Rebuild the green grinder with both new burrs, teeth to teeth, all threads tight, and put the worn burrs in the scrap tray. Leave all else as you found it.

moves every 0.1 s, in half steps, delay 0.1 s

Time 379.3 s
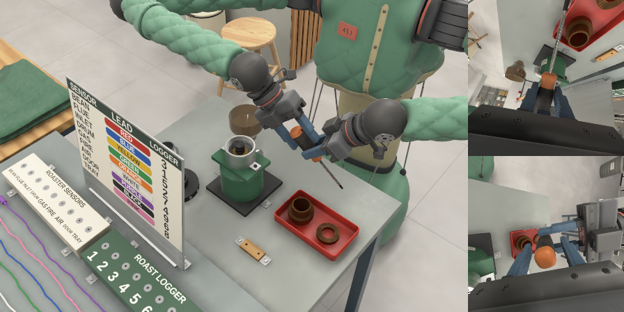C546 R532695443559575469567434465056e419656557 L533700443437570533453500412031e692642413

R479472514
R463450524e490492533
R445432530e487486546
R430434538502496509500e489478549 L503502505489510502500
R412458546506492522500e491476549 L511512504471530505500
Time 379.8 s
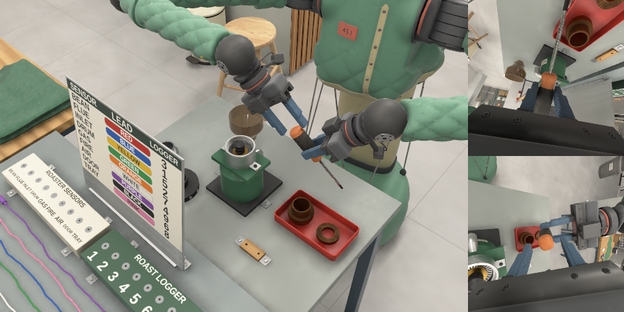C546 R523684448558575469567434465056e417653565 L533700443437570533453499412031e692642412

R401488552508490532500e490478551 L520524504449552509500
R394510553509490536500e491484549 L526532503435572510500
R394524555511490537500e494486544 L528534503431582511500
R394528555512488535500e494492542 L528534501431588509500
R394530555514488535500e495494538 L528534501435590508500
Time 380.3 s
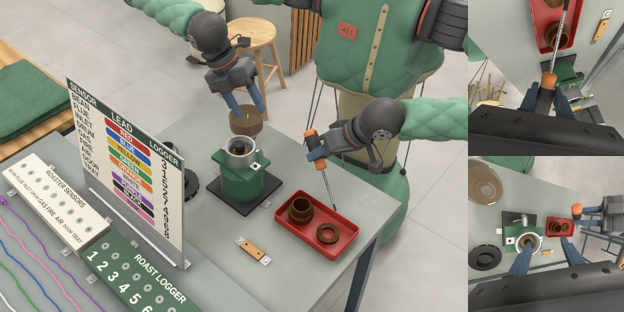C546 R497684461537591480585458468056e415647579 L539708443448581528417460461031e691646412

R392528555514488535500e495496536 L530534504438594507500
R394528553514488535500e496498534 L530534504442594503500
R392526555516486536500e496500534 L530534502442598503500e479506492
R403524551514488533500e497502526 L530534502447602502500e477506492
R425518541512492525500e499502518 L530534502453602499500e477508492
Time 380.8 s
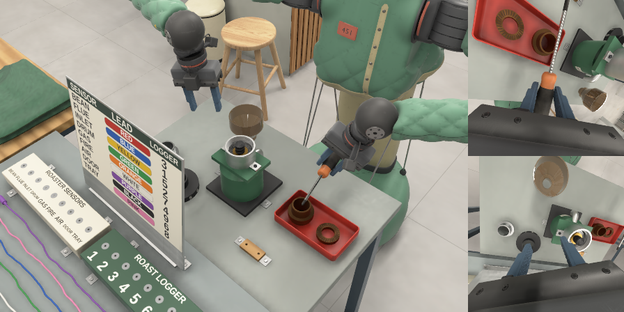C546 R470692475510599495596489475056e414646592 L546717443464591519429460558031e689648410

R452510526507494518500 L530534502456604496500e476508489
R477504512504496509500 L530536502460606495500e474508489
L528534501465606493500e469504490
L528534501469606492500e471502490
L526534501472606489500e463504489
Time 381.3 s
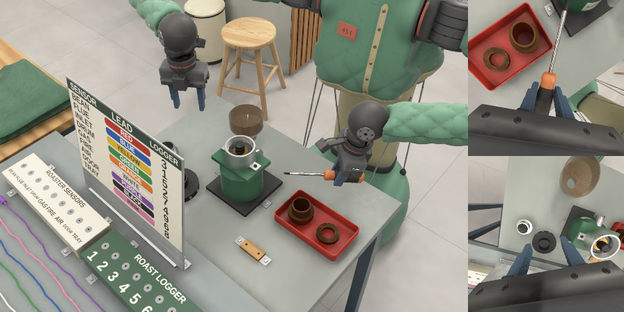C546 R461694479500600500598500478056e413646597 L553727443482598510511492599031e684649408

L522536502476608487500e458506488
R502498502 L516540501482602486500e454510487
L513544498487590485500e458510486
L508544500492564490500e461514489
L506542501497530495500
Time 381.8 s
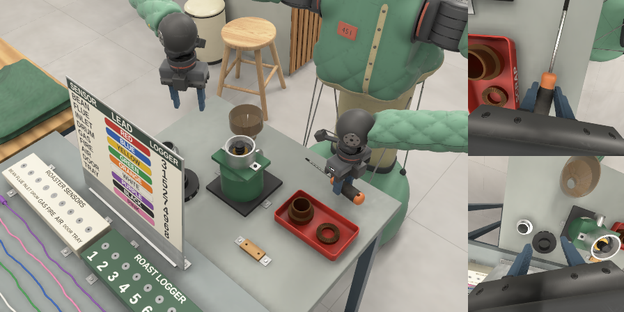C546 R461694479500600500598500478056e413645596 L558738443499600501584501555031e675650406

L504536503
L502526500
L502512500500498502523
L502504500
L502500502500500500500
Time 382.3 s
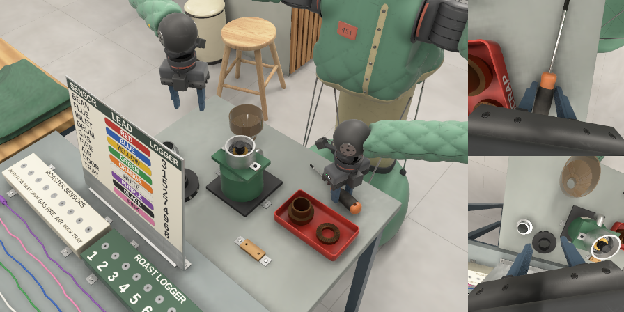C546 R461694479500600500598500478056e413645597 L558746443500600500587500549045e673654405

hold
hold
hold
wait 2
R504498501 L504498499
R504498499
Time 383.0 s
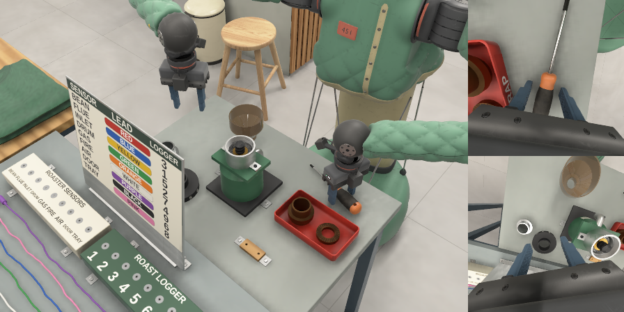C546 R461694479500600500598500478056e413645597 L558746443500600500587500549054e673654405

hold
hold
hold
R487512506 L502478502
R470530511500500500514 L502456502
R450550515 L502428502e507468507
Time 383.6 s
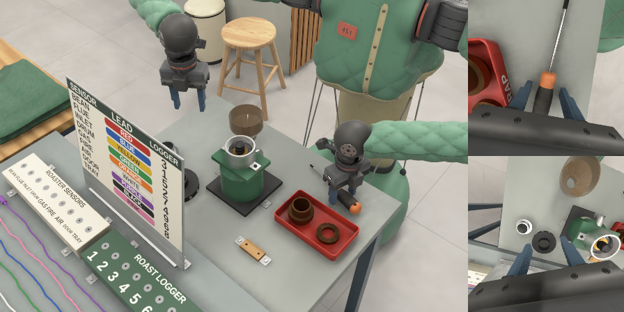C546 R460695479500600500598500478056e413646597 L558745443500600500587500549054e673654405

R440560515 L502410502e510458510
R436566516 L504400501e512458512
R438566515 L506398501e514462513
R444572514 L506396501e512460514
R457572512 L506398503e510462514
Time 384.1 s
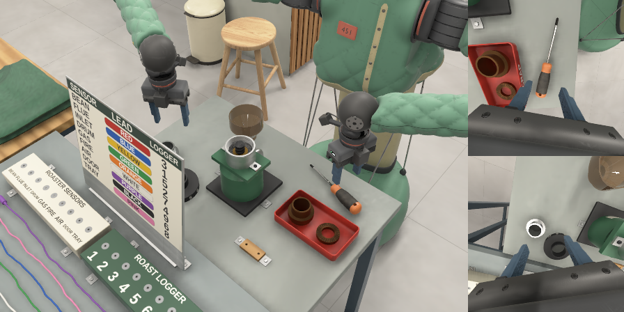C546 R445711483500600500598499478070e411655605 L559723443500600500587500549054e678643408

R472566509 L506396501e510462514
R489548504 L506402501e506464513
R500526500 L507418503
L507440503
L504466501
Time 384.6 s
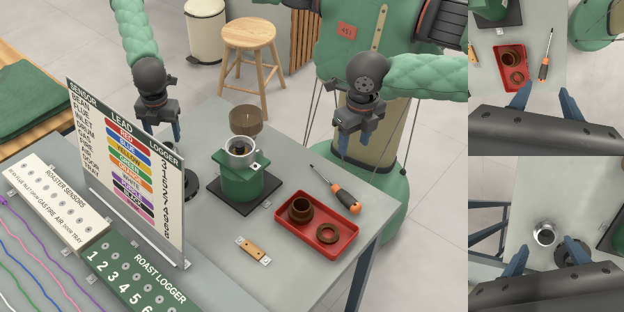C546 R438726485500600500598500478070e411661608 L560698443500600500587500549054e682633412

hold
L502498500
hold
R502498500
R502516500
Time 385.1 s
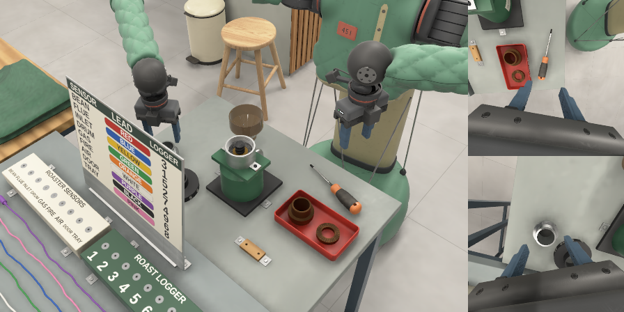C546 R438726485500600500598500478070e411661608 L560694443500600500587500549054e683631413

R502534500
R502544500
R502544500
R504534503
R504522503e498508487
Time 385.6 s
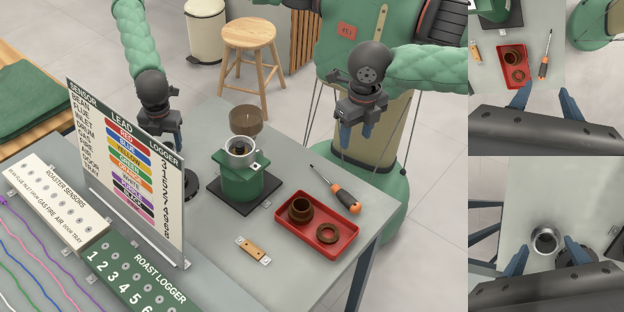C546 R438736484500600500598500478070e410664607 L560694443500600500587500549054e683631413

R504510501e501498486
R502502500e501496486
Re500504490
R502494500500500500460
R502498502500500500460
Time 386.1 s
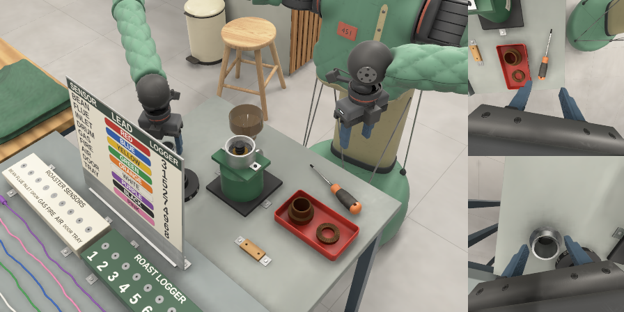C546 R438739485500600500598500478070e410665607 L560694443500600500587500549054e683632413

R502496500500500500460
R502496500500500500460
R504496501500500500460
R504496501500500500490
R502496500500500500490
R502496500500500500490
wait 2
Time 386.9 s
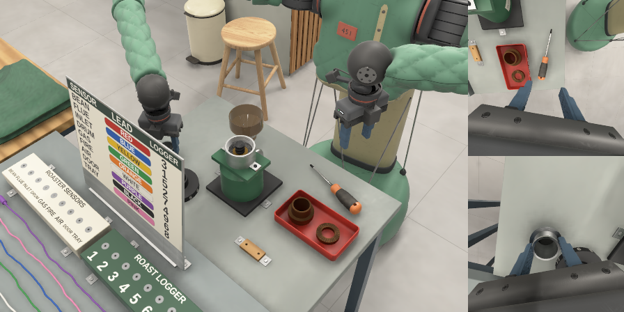C546 R438739485500600500598500478049e410665607 L560694443500600500587500549054e683632413

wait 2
R502476500
R504452499
R511422496
R522404492
R536398482e505460464
R548404474e505460454
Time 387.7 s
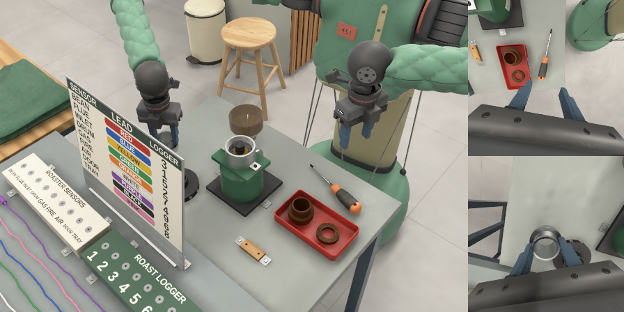C546 R440726484500600500598500478049e411661607 L560694443500600500587500549054e683632413

R559414468e507462442
R570424462e509464432
R577434460e512462425
R581440458
R586444455
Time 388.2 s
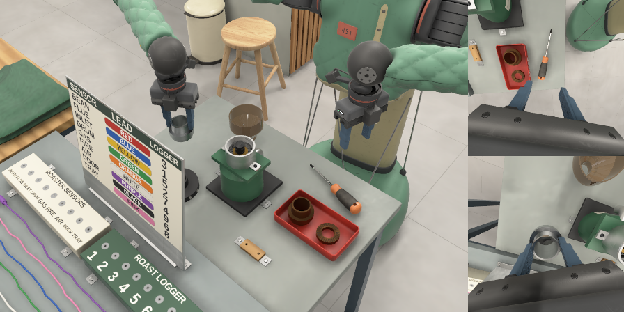C546 R455705475500600500598500478049e413650594 L560694443500600500587500549054e683632413

R586450453
R588452454e523468413
R590454454e527466411
R588456456e530466414
R583466457e532474417
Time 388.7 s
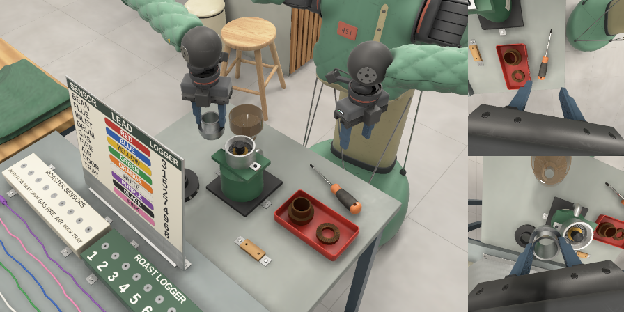C546 R477693462500600500598500478049e418641574 L560694443500600500587500549054e683631413

R570486464
R550512475
R525530488
R506534499
R499522504
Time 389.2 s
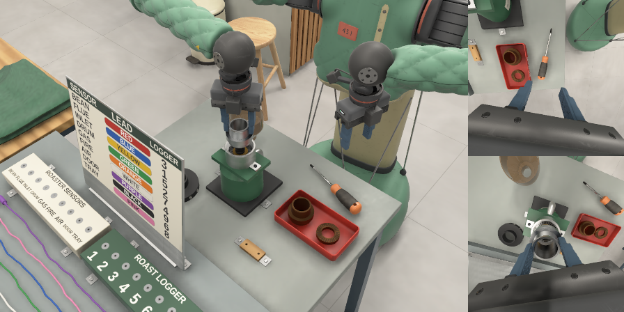C546 R493693454500600500598500478049e423638559 L561694443500600500587500549054e683631413

hold
hold
hold
hold
hold
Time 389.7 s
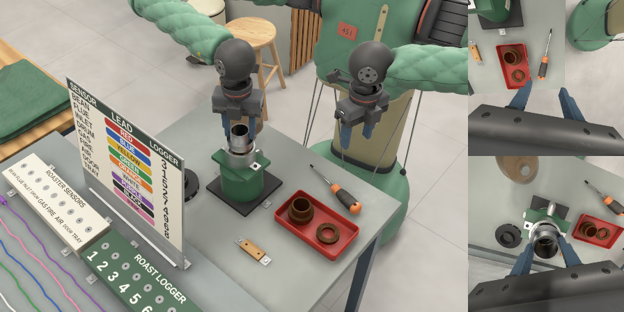C546 R493696454500600500598500478049e423639559 L561694443500600500587500549054e683631413

R497498504
hold
R497496504
hold
hold
R502506502
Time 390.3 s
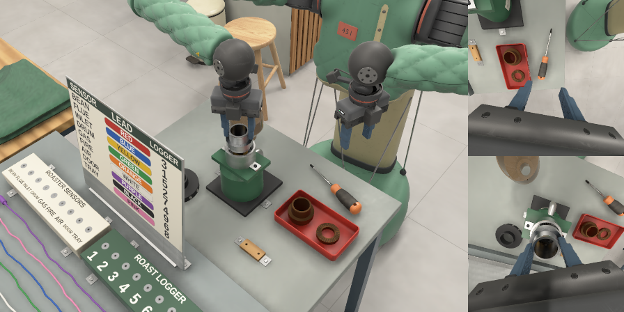C546 R492696454500600500598500478049e422640559 L560694443500600500587500549054e683631413

R499516504
R499518504
R500512502
Re501502492
hold
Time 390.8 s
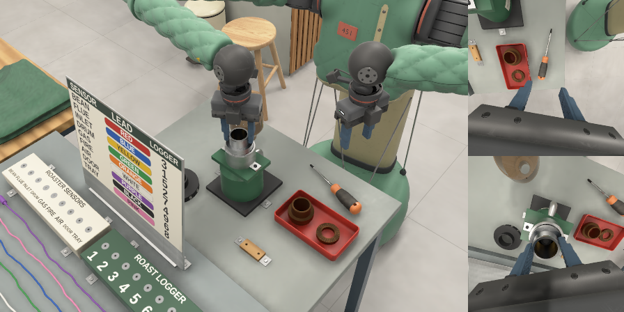C546 R492700454500600500598500478049e422642559 L560694443500600500587500549054e683631413

hold
hold
R502498502
R504498503
hold
R502498502500500500500
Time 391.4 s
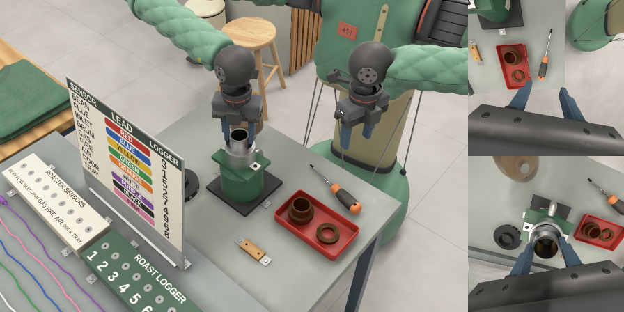C546 R493700454500600500598500478049e422641559 L560694443500600500587500549054e683631413

hold
hold
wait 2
R499504504
R499512504
R500514502
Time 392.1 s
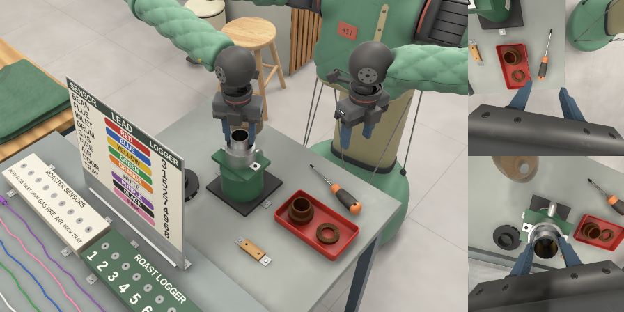C546 R493701454500600500598500478049e422641559 L560694443500600500587500549054e683631413

R500510502500500500521
R500504502
hold
hold
hold
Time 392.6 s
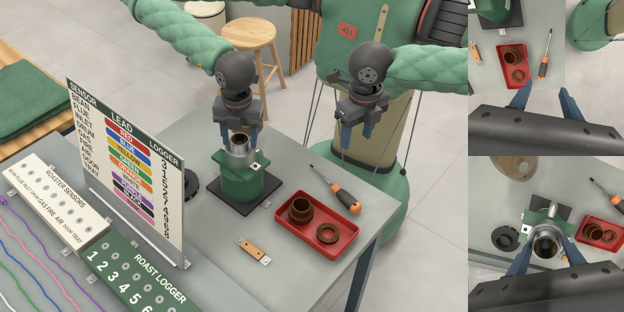C546 R493704454500600500598500478070e422643559 L560694443500600500587500549054e683631413

hold
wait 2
R502478502
R500456502500494500500
R491438502500468500500
R479438504500438500508e499494508
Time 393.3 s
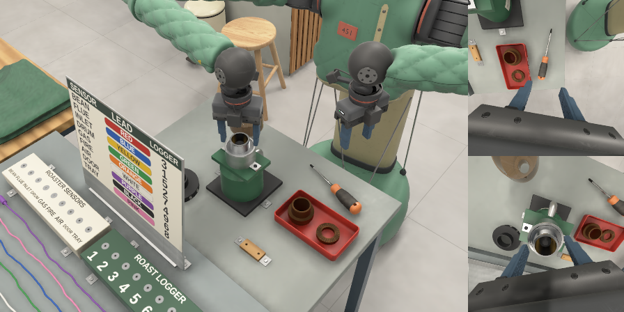C546 R492700454500600500598500480070e422641559 L560694443500600500587500549054e683631413

R456462506498418500500e490510519
R436492506500406500500e483530525
R426524506500400500500e479548527
R428538507500400500500e482552521
R434544506500400502500e481550523
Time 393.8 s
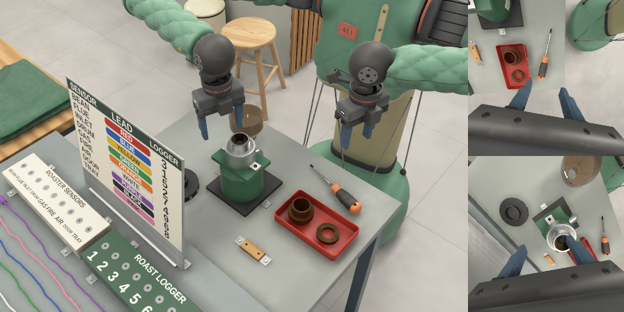C546 R480694455500600500587500550078e419645565 L560694443500600500587500549054e683631413

R434548506500398502500e484550519
R436548506500398502500e486548518
R436552506500398500500e489544516
R438552505500398500500e488546518
R440552505498400502500e491542515
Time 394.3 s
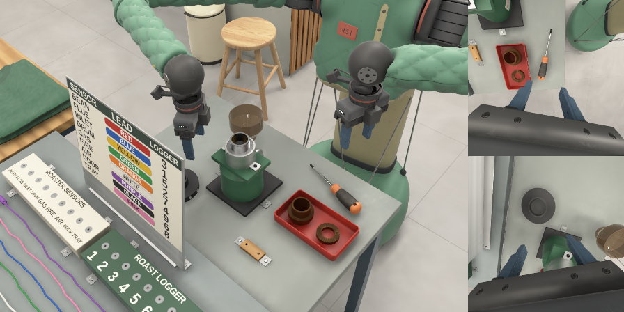C546 R463707456500600500514500599078e415656573 L560694443500600500587500549054e683631413

R442558503498398502500e492544513
R448562504500394502500e494540509
R465562504500412500500e498534500
R481556503500442500500
R494534501500468502500
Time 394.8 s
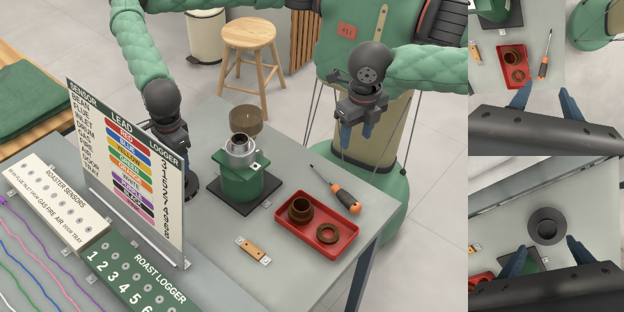C546 R449723457500600500432500574078e413665578 L560694443500600500587500549054e683632413

hold
hold
hold
hold
hold
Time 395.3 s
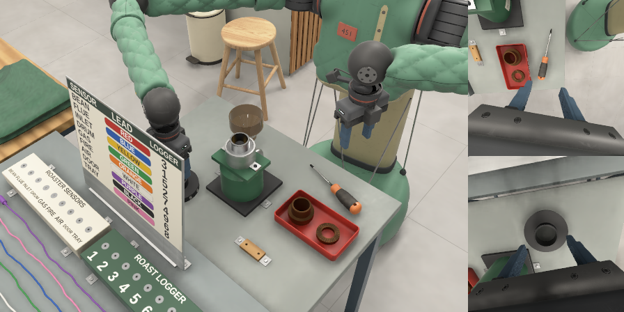C546 R448728457500600500423500563078e412667578 L560694443500600500587500549054e683632413

R502498500
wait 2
R502500500
R502516500
R502536500
R500546502
R500544502
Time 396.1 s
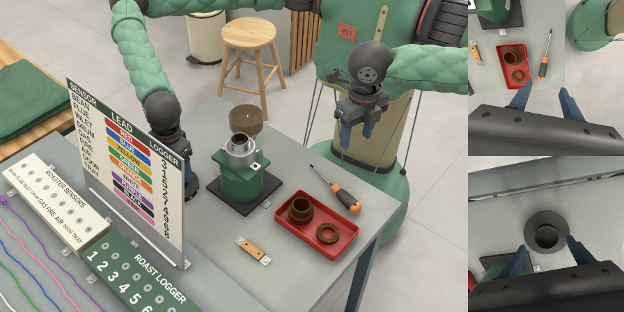C546 R448732456500600500423500563078e412669578 L560694443500600500587500549054e683632413

R500534500
R502524500
R502510500
hold
R502498502
